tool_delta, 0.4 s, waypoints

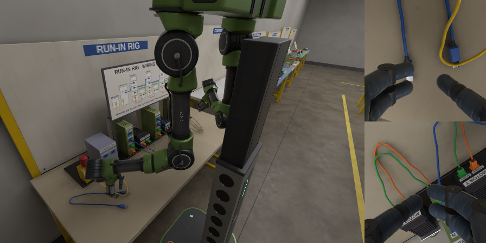R 171 599 1239, -38 91 18, -85 -26 -46, 6, tips 0 -12 146, 12 11 146, -12 11 147. L -284 755 597, 7 100 3, 26 -5 96, 25, tips 0 21 145, 12 -21 146, -12 -20 146. Base. Camera 843, 2 50 87, 100 -5 0

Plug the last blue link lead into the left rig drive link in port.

R500500500500500500501t500500500i500500501m500500499 L478466528505494484501t500500500i500500500m500499500 B500500500
